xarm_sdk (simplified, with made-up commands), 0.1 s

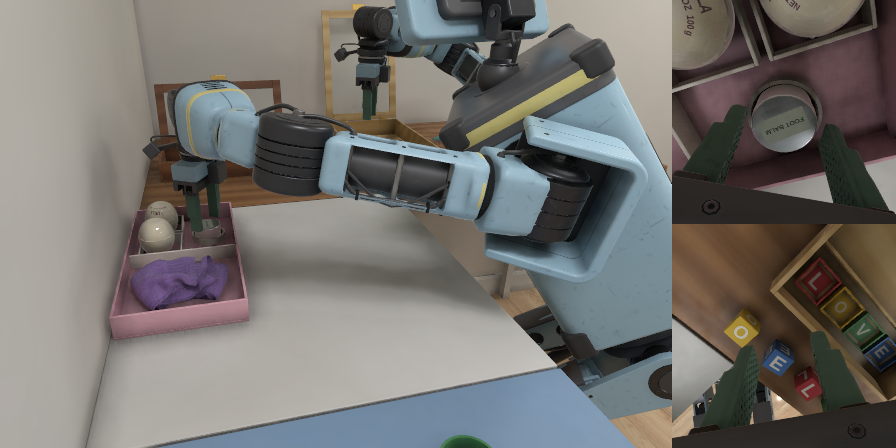R 441 -299 162, 0 0 -100, -2 -100 0, 40. L 657 154 48, 0 0 -100, 0 -100 0, 57. Base. Camera 187 914 452, 24 -87 -44, -96 -27 1
right.set_servo_cartesian([440.9, -298.7, 162.0, -179.8, 0.0, -1.4])
right.set_gripper_position(309)
left.set_servo_cartesian([656.6, 153.5, 47.6, -179.8, 0.2, -0.2])
left.set_gripper_position(438)
base.move(0.0, 0.0, 0.0)

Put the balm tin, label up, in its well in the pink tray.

right.set_servo_cartesian([440.5, -298.9, 162.3, -179.8, -0.1, -1.4])
left.set_servo_cartesian([655.3, 153.9, 86.6, -179.9, 0.1, -0.2])
base.move(-0.2, 0.0, 0.0)
